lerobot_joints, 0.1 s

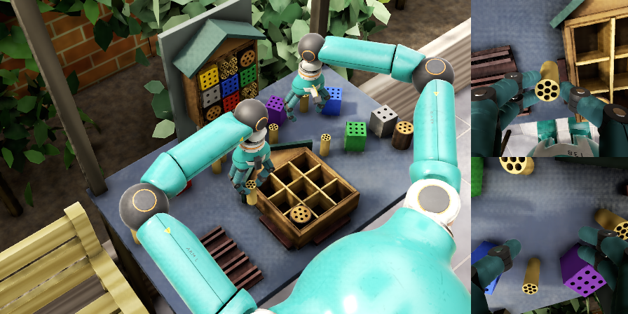R joints 124 80 -92 86 105 -86 -37, 576 -334 104, 4 0 -100, 36 93 1, 61, tips 0 -40 145, 12 39 146, -12 39 146. L joints 135 40 -78 96 -70 93 -18, 437 -30 159, 1 2 -100, -25 -97 -2, 17, tips 0 17 145, 12 -17 147, -12 -17 146. Torso joints 373. Base. Camera -215 451 1222, 54 -36 -76, -61 -79 -5
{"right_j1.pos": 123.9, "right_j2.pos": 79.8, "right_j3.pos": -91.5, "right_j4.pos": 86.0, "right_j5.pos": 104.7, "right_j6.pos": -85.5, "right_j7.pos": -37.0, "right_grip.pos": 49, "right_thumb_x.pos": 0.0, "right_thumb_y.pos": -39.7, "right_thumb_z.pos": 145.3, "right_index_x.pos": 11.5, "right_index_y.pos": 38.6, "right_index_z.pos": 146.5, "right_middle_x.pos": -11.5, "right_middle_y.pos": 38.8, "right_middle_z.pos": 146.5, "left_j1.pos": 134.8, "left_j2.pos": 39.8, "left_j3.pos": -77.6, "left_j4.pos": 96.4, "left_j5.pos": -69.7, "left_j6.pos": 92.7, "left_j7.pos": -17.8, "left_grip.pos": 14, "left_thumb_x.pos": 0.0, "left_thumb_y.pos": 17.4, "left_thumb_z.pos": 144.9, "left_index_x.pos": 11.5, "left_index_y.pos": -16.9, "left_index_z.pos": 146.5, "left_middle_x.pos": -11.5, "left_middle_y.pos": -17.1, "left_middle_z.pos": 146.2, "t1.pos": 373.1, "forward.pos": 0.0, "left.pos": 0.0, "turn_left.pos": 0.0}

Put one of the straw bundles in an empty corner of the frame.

{"right_j1.pos": 121.5, "right_j2.pos": 75.5, "right_j3.pos": -91.1, "right_j4.pos": 71.3, "right_j5.pos": 104.1, "right_j6.pos": -85.7, "right_j7.pos": -49.1, "right_grip.pos": 49, "right_thumb_x.pos": 0.0, "right_thumb_y.pos": -40.0, "right_thumb_z.pos": 145.3, "right_index_x.pos": 11.5, "right_index_y.pos": 39.0, "right_index_z.pos": 146.5, "right_middle_x.pos": -11.5, "right_middle_y.pos": 38.6, "right_middle_z.pos": 146.5, "left_j1.pos": 136.7, "left_j2.pos": 31.9, "left_j3.pos": -76.3, "left_j4.pos": 94.2, "left_j5.pos": -69.1, "left_j6.pos": 92.0, "left_j7.pos": -16.1, "left_grip.pos": 2, "left_thumb_x.pos": 0.0, "left_thumb_y.pos": 6.8, "left_thumb_z.pos": 140.8, "left_index_x.pos": 11.5, "left_index_y.pos": -8.9, "left_index_z.pos": 143.7, "left_middle_x.pos": -11.5, "left_middle_y.pos": -9.0, "left_middle_z.pos": 143.4, "t1.pos": 372.9, "forward.pos": 0.0, "left.pos": 0.0, "turn_left.pos": 0.0}
